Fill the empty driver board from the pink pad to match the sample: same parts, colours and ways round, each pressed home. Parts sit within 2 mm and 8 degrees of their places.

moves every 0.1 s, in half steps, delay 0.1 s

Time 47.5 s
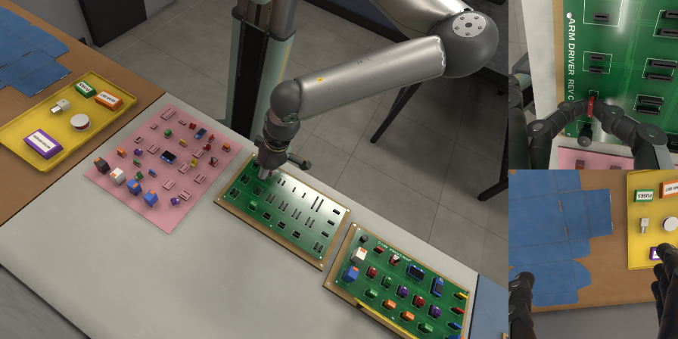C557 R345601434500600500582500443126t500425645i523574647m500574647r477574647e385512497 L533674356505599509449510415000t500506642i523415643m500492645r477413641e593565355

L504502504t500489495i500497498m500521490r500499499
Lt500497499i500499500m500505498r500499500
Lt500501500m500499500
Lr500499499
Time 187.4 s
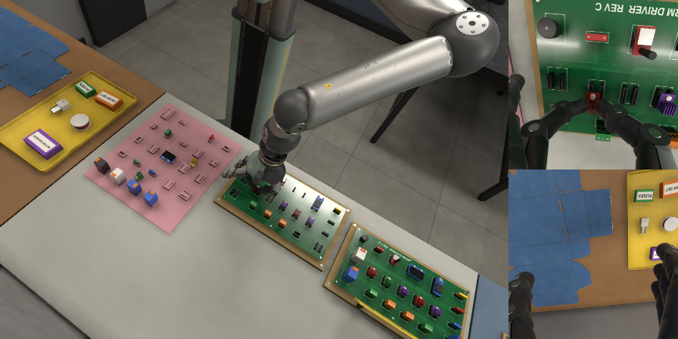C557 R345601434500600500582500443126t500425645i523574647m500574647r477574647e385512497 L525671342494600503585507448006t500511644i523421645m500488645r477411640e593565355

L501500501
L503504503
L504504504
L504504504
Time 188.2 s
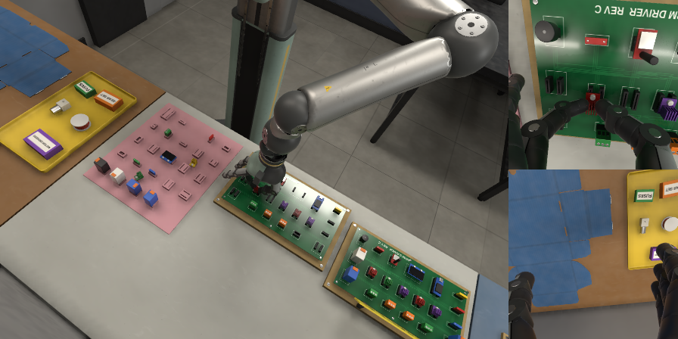C557 R345601434500600500582500443126t500425645i523574647m500574647r477574647e385512497 L525672342494600503585507448005t500511644i523421645m500488645r477411640e594566355

L506516503
L507520504r500500499
L507522504
L503500500500500500500
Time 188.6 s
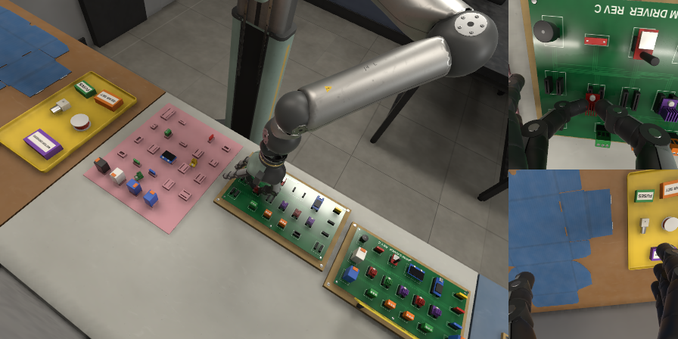C557 R345601434500600500582500443126t500425645i523574647m500574647r477574647e385512497 L525673342493600503585507448005t500511643i523421645m500488645r477413642e594566355

L503500500501500499500
L501502501
hold
hold
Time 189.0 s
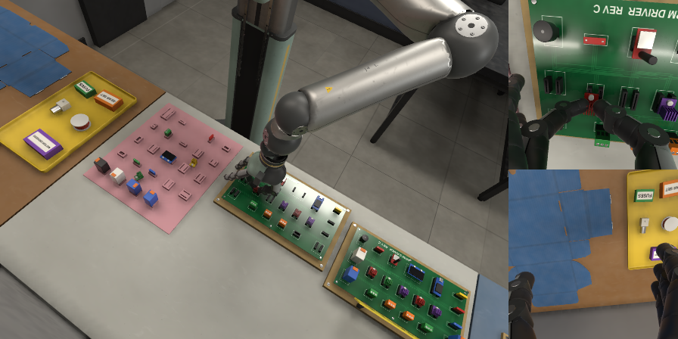C557 R345601434500600500582500443126t500425645i523574647m500574647r477574647e385512497 L526673342494600503585507447003t500509643i523421645m500488645r477416643e594566356

hold
L503500503
L503496503
L503492503
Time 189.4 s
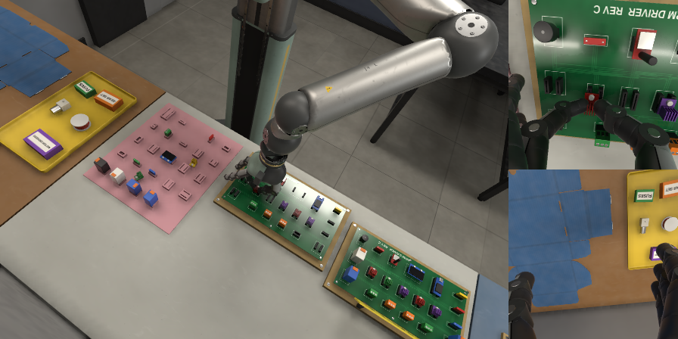C557 R345601434500600500582500443126t500425645i523574647m500574647r477574647e385512497 L526672342494600503585507447004t500509643i523421645m500488646r477416643e594566356

L503488503
L503486503
L506488503t500483491m500532481
hold
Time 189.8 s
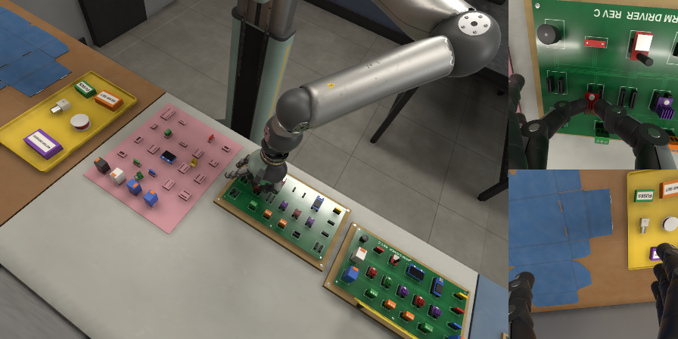C557 R345601434500600500582500443126t500425645i523574647m500574647r477574647e385512497 L526671343494600503585507448005t500510643i523421645m500487646r477416643e595565356

L501496501
hold
hold
hold
L501500501503500503500
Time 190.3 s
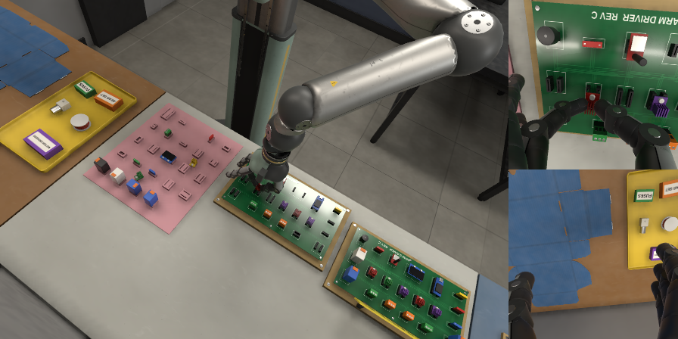C557 R345601434500600500582500443126t500425645i523574647m500574647r477574647e385512497 L527670343494600503585507448005t500510643i523421645m500487646r477416643e596565356

L500500500507500510500
L501502499507500510500m500533480
L503506500503500506500
L501508501
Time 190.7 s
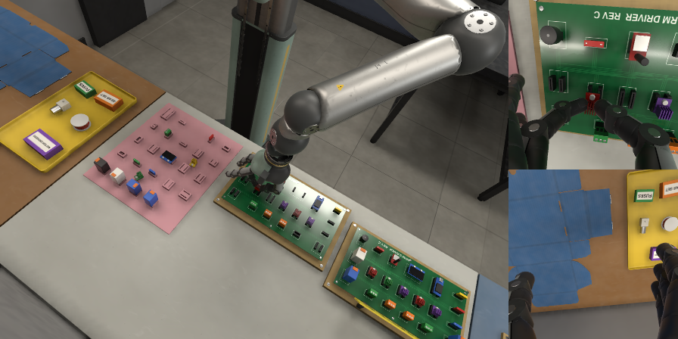C557 R345601434500600500582500443126t500425645i523574647m500574647r477574647e385512497 L527670343489599507584513448005t500510643i523421645m500487646r477416643e598565358

L501510501
L500512503
L502514504
L504516504
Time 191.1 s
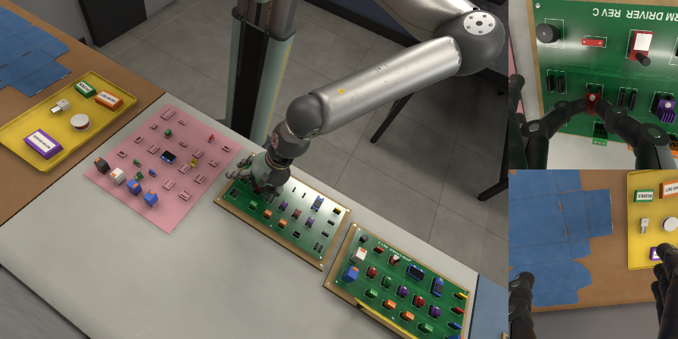C557 R345601434500600500582500443126t500425645i523574647m500574647r477574647e385512497 L526672342488599507584514448005t500510643i523421645m500487646r477416643e598566358

L504518504
L504520504
L504520504
L504524504t500482491m500532482
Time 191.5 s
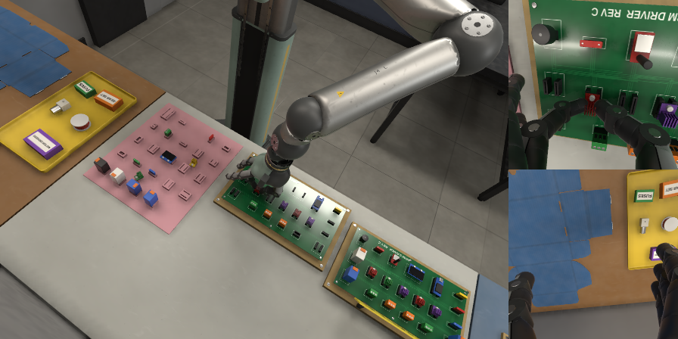C557 R345601434500600500582500443126t500425645i523574647m500574647r477574647e385512497 L527673342488599507584514448005t500510643i523421645m500487646r477416643e598567358

L501500501
hold
hold
hold
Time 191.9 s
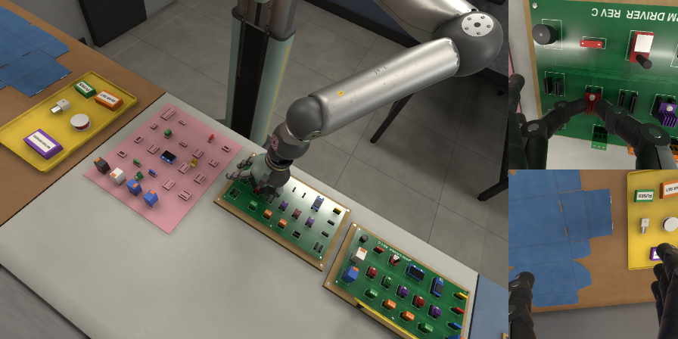C557 R345601434500600500582500443126t500425645i523574647m500574647r477574647e385512497 L527673342488599507584514448005t500510643i523421645m500487646r477416643e597567358

hold
hold
Lt500489495m500520491r500497498
L500504503t500498499m500504499r500499500
Lt500501500m500499500
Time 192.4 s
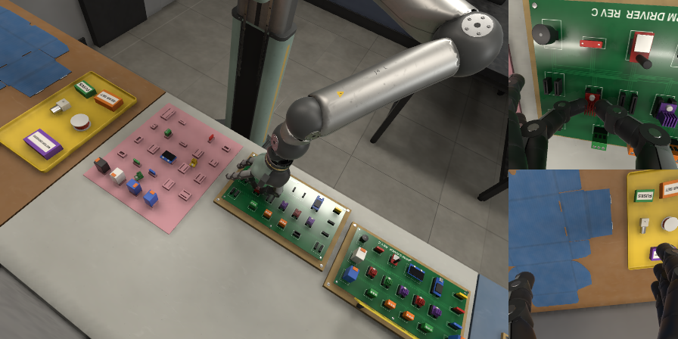C557 R345601434500600500582500443126t500425645i523574647m500574647r477574647e385512497 L527673342488599507584514448006t500510643i523421645m500487646r477416643e598567358

L500502503
Lt500501500
L500498503t500501500m500500499r500501501
L500492503t500505501i500496498m500498500r500497498
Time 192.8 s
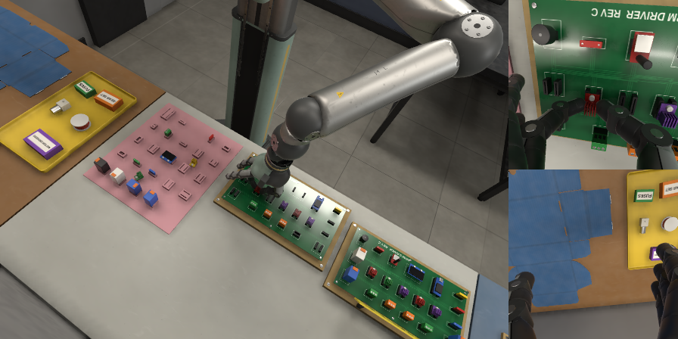C557 R345601434500600500582500443126t500425645i523574647m500574647r477574647e385512497 L527673342488599507584514448009t500511643i523421645m500485646r477416643e597567358

L500486503t500505501m500497500
L499476501t500505500i500496498m500498500
L494468503t500503500i500491495m500499500r500493496
L475468512t500503501i500487492r500488492
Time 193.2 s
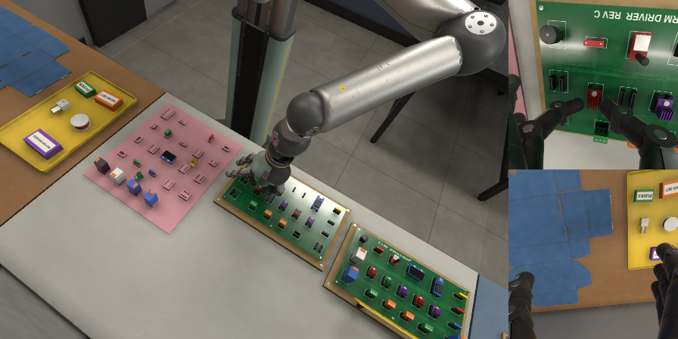C557 R345601434500600500582500443126t500425645i523574647m500574647r477574647e385512497 L526669342488599507584514448016t500516644i523418643m500482646r477416643e598566358

L453474522i500487491r500489493
L430482529499502499500t500502501i500489492r500487490
L415490533498500496500i500491493m500500501e413498459
L400496541497500494500i500493494e389498455
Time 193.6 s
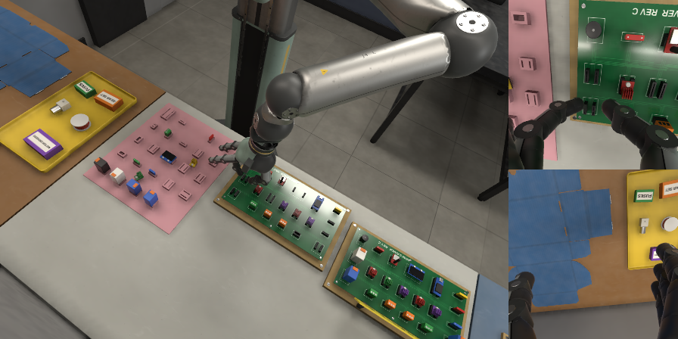C557 R345601434500600500582500443126t500425645i523574647m500574647r477574647e385512497 L515665347489599507584513447019t500519644i523403634m500482646r477404635e592565354

L392498544495500493500r500495496e374502460
L387500549495500493500e366504469
L387500549494500492500e353504480
Re501504493 L393498546493500493500r500499499
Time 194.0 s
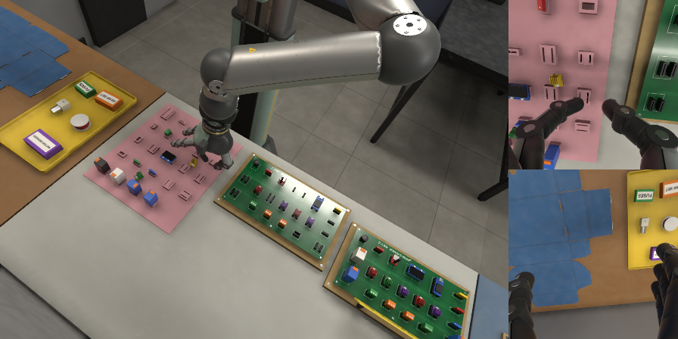C557 R345601434500600500582500443126t500425645i523574647m500574647r477574647e385511497 L491665357495600504585506447019t500519644i523398629m500482647r477398630e566565346

L400498541494500495500i500499500
L411500538495500493500
L428506534495500493500e389494520
L446510524496500496500e413486521
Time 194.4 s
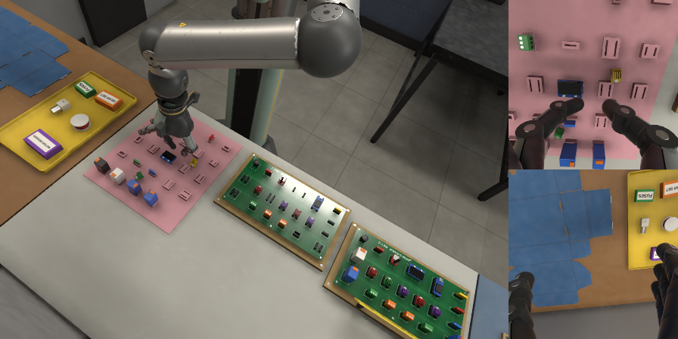C557 R345601434500600500582500443126t500425645i523574647m500574647r477574647e385511498 L469665366501600500585499447019t500519644i523397629m500482647r477397629e537565347

L467518513496502496500e440500518
L486520506
L500516503
L504508501
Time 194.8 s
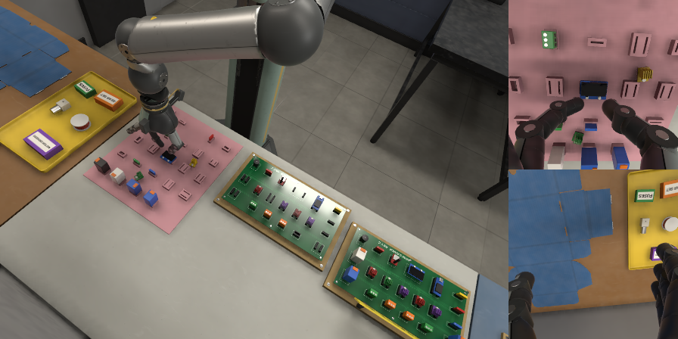C557 R345601434500600500582500443126t500425645i523574647m500574647r477574647e385512498 L462669368504600497585495447019t500519644i523397629m500482647r477397629e523565350

hold
hold
hold
hold
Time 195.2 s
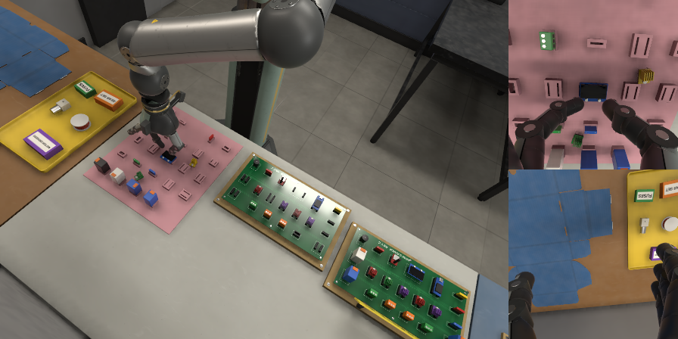C557 R345601434500600500582500443126t500425645i523574647m500574647r477574647e385511498 L463670368504600497585495447019t500519644i523397629m500482647r477397629e523566350

hold
L504500498
hold
hold
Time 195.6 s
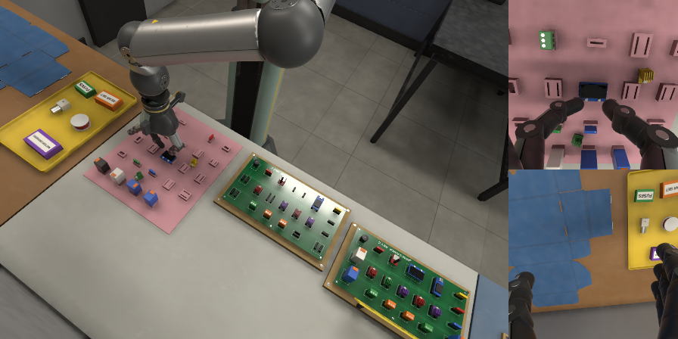C557 R345601434500600500582500443126t500425645i523574647m500574647r477574647e385511498 L463670368504600497585495447019t500519644i523397629m500482647r477397629e523566350

L503498500
hold
Lt500502501m500498500
Lt500506501m500495500
hold
Lt500504500
hold
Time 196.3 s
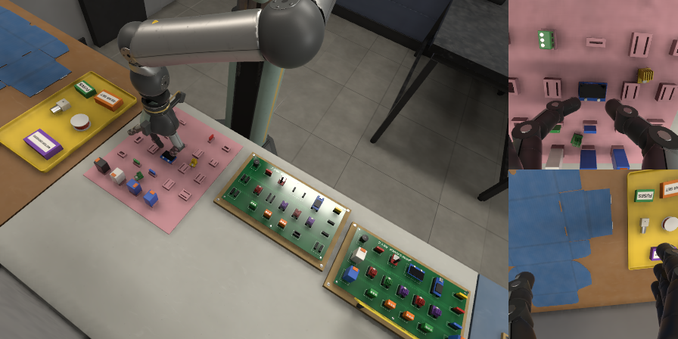C557 R345601434500600500582500443126t500425645i523574647m500574647r477574647e385511498 L463670368504600497585495447027t500523645i523397629m500478647r477397629e523566350

hold
L503500500
L500508500500498500500
L500518500
L500522500
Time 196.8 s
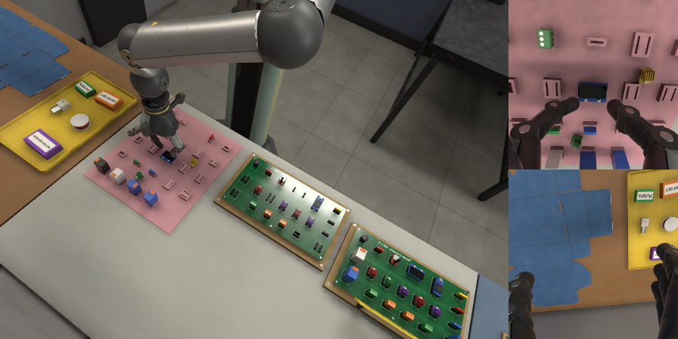C557 R345601434500600500582500443126t500425645i523574647m500574647r477574647e385511498 L463671368504600497585495448029t500524645i523397629m500477647r477397629e523566350

L500520500
L501516501
L503512500
hold
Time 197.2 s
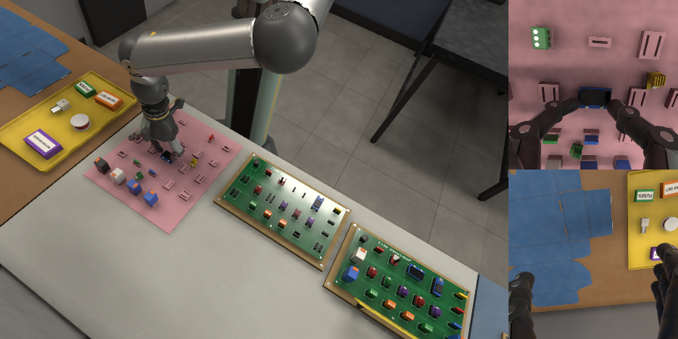C557 R345601434500600500582500443126t500425645i523574647m500574647r477574647e385511498 L462675368504600497585495448029t500524645i523397629m500477647r477397629e522569351

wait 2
Lt500496500m500504500
Lt500495500m500506500
Lt500495500
Lt500494500m500501500
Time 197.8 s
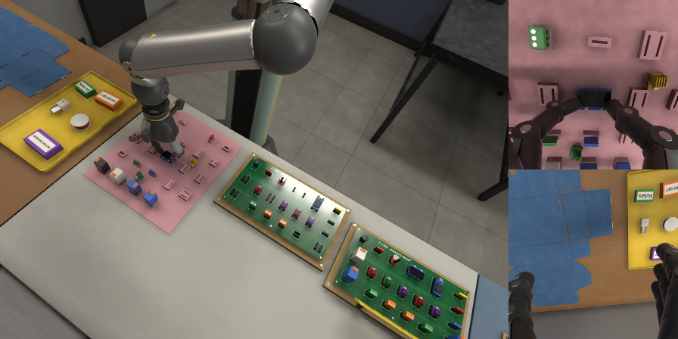C557 R345601434500600500582500443126t500425645i523574647m500574647r477574647e385511498 L462676367504600497585495448026t500522645i523397629m500479647r477397629e522570351

Lt500494500
Lt500494500
Lt500494499m500500499
Lt500494499
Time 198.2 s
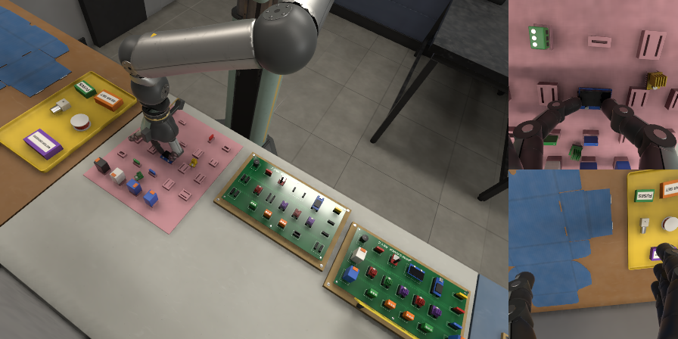C557 R345601434500600500582500443126t500425645i523574647m500574647r477574647e385511498 L462676367504600497585495448020t500517645i523397629m500479647r477397629e522570351

Lt500494497i500501501m500512496r500502502
Lt500493497i500503503m500513496r500504503
Lt500493497i500504504m500514496r500505504
Lt500491497i500504504m500513496
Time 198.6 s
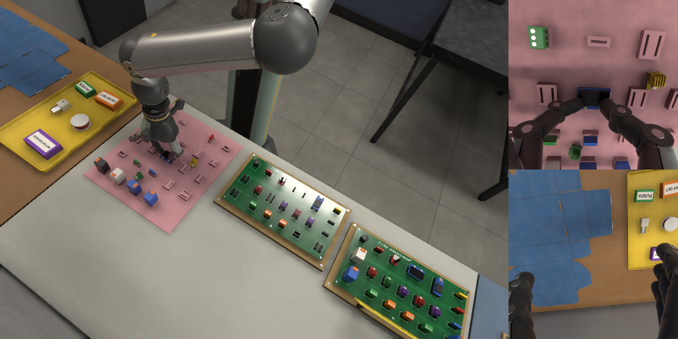C557 R345601434500600500582500443126t500425645i523574647m500574647r477574647e385511498 L462676367504600497585495448017t500516645i523398630m500482646r477399630e522569351

Lt500490496i500504503m500514495r500506505
L503500503i500503502m500515495r500506505
Lt500488495i500502502m500516494r500506505
Li500505503m500517494r500503502
